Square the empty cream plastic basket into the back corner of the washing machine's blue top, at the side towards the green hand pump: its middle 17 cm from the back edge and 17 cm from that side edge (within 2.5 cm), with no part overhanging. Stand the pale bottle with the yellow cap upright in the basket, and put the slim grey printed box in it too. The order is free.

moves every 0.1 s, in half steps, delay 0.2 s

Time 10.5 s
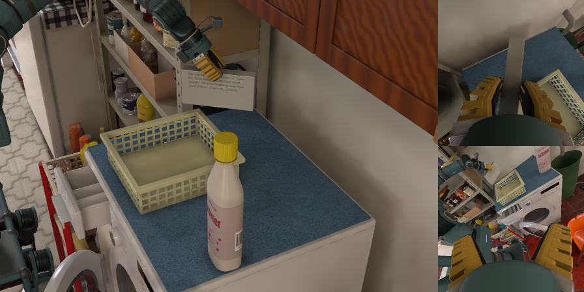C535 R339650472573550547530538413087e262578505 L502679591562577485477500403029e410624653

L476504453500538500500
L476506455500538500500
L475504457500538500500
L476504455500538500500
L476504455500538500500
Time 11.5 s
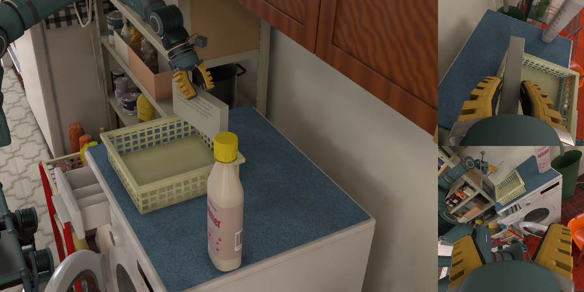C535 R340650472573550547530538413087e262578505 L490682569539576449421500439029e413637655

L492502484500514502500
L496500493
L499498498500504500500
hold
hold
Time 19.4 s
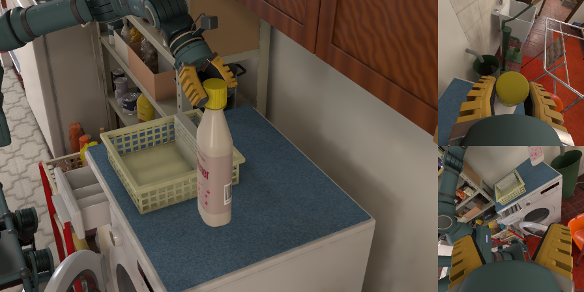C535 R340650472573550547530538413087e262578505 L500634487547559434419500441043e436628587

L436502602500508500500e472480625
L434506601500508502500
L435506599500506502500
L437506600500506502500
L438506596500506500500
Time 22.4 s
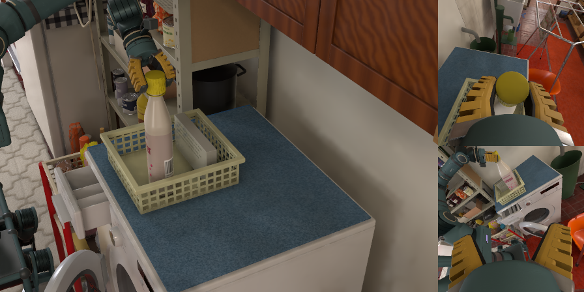C535 R340650472573550547530538413087e262579505 L467658537539559429412500452043e417634650

hold
hold
L493500511
L482498531
L467502552502500500500
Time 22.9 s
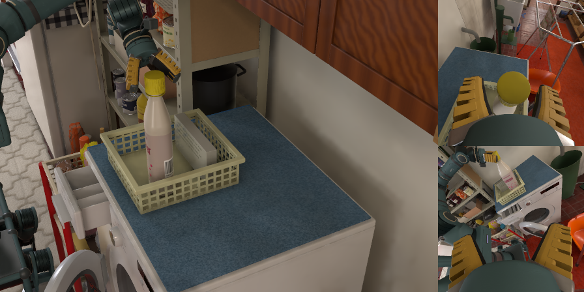C535 R340650472573550547530538413087e262579505 L467658538539559429412500452073e417634650

L453512567504500501500e445510557
L447534559507500504500e448514551
L444560534511502507500e468510529
L443582513516502510500e487500511
L443590505518502511500e498498501
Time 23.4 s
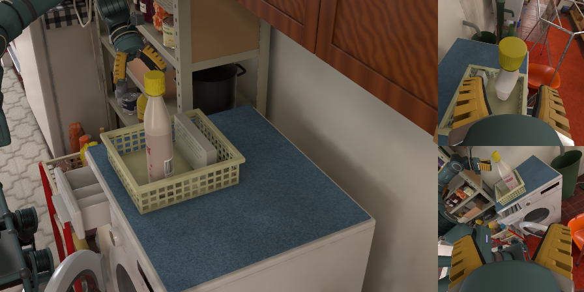C535 R339650472573550547530538413087e262579505 L457663551538562431412500452073e406635661

L443590505518502511500e505502495
L445588505517502508500e510508492
L448586504517504508500e514510491
L452576503517502508500e517512490
L460562503513502507500e517518490
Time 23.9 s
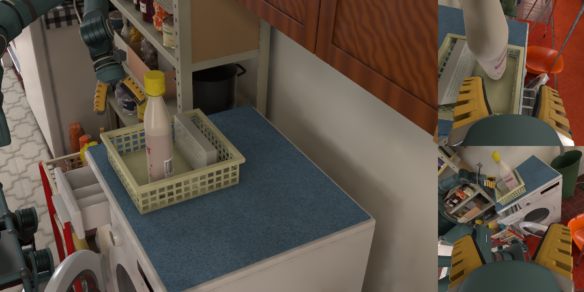C535 R340650472573550547530538413087e262578505 L442685553531574441412500453073e405636662

L471546501509502506500
L483528502505500503500
L492512500503500503500
L498502500
hold
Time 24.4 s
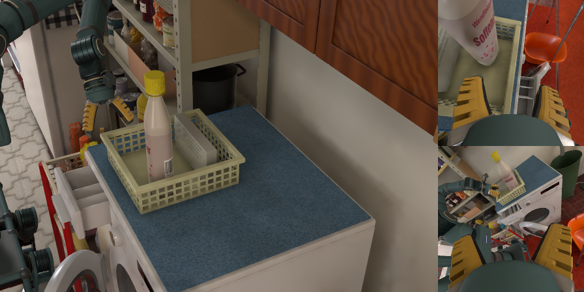C535 R340650472573550547530538413087e262578505 L434698553527581447411500454073e409640660

hold
L500526500500500500475
L500552498
L500572498e512568501
L502572500e509570498
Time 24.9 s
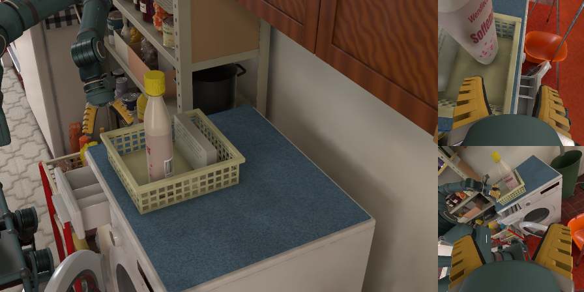C535 R339650472573550547530538413087e262578505 L434702553526581448411500455073e409641660

L500564500e509544498
L500544500e510508492
L500524500e508494492
hold
hold
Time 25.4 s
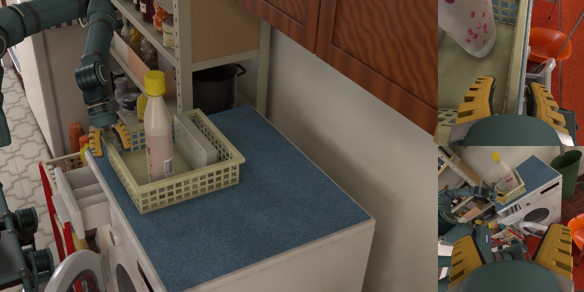C535 R340650472573550547530538413087e262579505 L435717553526581447411500455050e412653659

hold
L498500500500500500460
L500500500500500500460
L500500500500500500460
hold
hold
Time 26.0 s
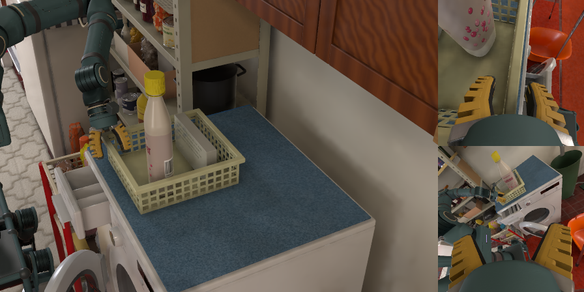C535 R340650472573550547530538413087e262578505 L434717553526581448411500455050e413652659

L500500500500500500468
hold
L500500500
hold
hold
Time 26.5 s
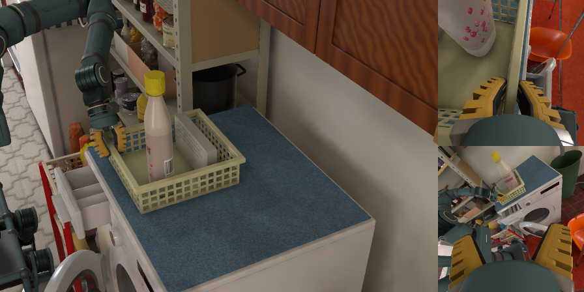C535 R339650472573550547530538413087e262578505 L435717553526581448411500455015e413652659

L502502499
L512500495
L528498488
L546498480500502500500
L559500477
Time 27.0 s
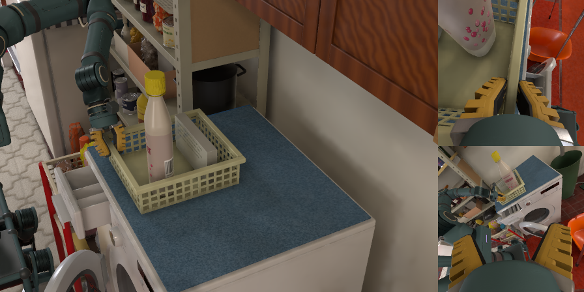C535 R339650472573550547530538413087e262578505 L435717553526581448411500455013e413652658

L568500473
L573498470500502498500
L575498469
L575498469e530498460
L573498470498502500500e528504460
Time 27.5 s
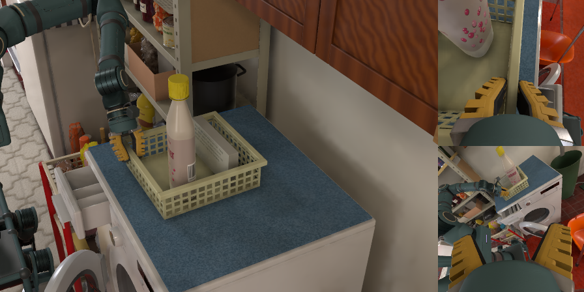C535 R339650472573550547530538413087e262578505 L450717547526581448410500456012e420648650

L573498470498504500500e526506461
L573498470
L573498470
L574498468500502498500
L574500468
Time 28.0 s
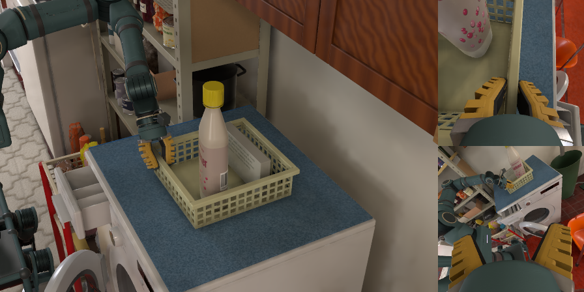C535 R340650472573550547530538413087e262579506 L469717539525581447409499458013e428649639

L571498472500502500500
L571498472500502500500
L573498472
L568498473
L557498477498502500500
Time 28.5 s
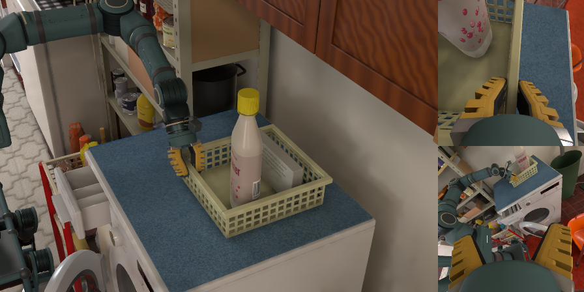C535 R339650472573550547530538413087e262579506 L488717531524581447409500459012e434655627

L546498480
L534498486
L525498492500502498500
L511498497
hold
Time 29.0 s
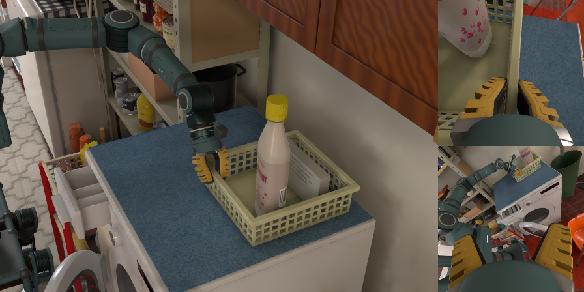C535 R340650472573550547530538413087e262579506 L502717525523581446408499460012e438662616

L500498500
hold
L500500500500500500540
L500500500500500500540
L500500500500500500540
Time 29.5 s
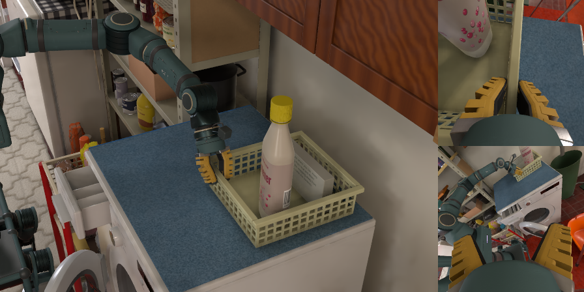C535 R340650472573550547530538413087e262579506 L503717525523581446408500461012e438662614

L500500500500500500532
hold
hold
L500496502
L499478504
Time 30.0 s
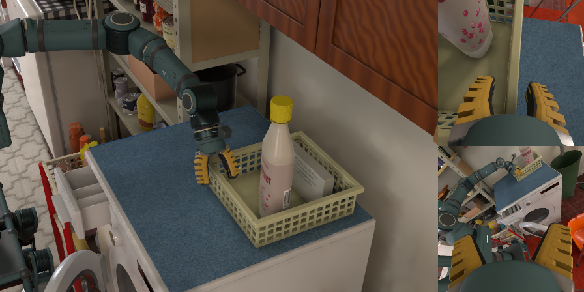C535 R340650472573550547530538413087e262579506 L503716524523581446408500460051e438662614

L496454507
L491430510498500500500
L482414514497496497500e490438533
L464418522493488494500
L444430526487480493500
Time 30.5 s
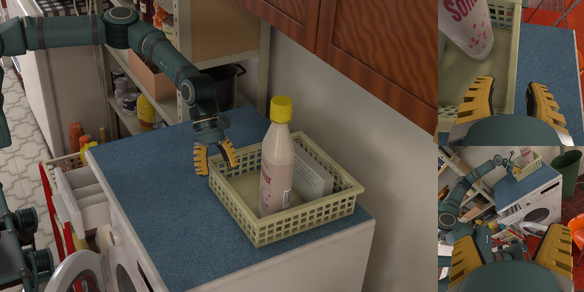C535 R340650472573550547530538413087e262579506 L503708526524581446408500460051e438658617

L431452529483476492500
L428458526482476489500
L433468523482478489500
L440472518483480492500
L455478514487484495500
